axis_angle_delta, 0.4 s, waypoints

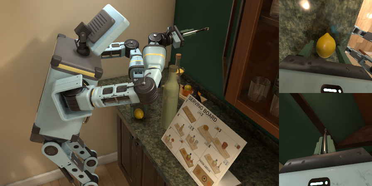R 651 -50 1418, 98 15 16, 20 -89 -40, 13. L 388 -8 900, 1 -3 -100, -99 -15 -1, 74. Base. Camera 145 -1387 1891, 15 84 -52, 99 -16 2

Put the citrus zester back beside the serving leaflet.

right position: -0.1 0.0 0.0; gripper: 0.0
left position: 3.7 -1.0 14.0; rotation: -0.67 -0.13 0.73 21.3
base: 0.0 0.0 0.0
